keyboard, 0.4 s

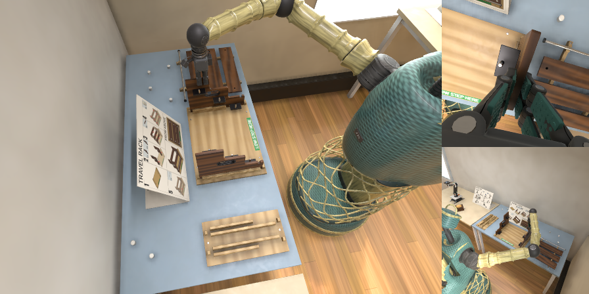R -88 829 826, 0 100 0, -17 0 99, 10. Base. Camera 1059, 0 87 49, 100 0 0

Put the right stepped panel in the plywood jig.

> z20
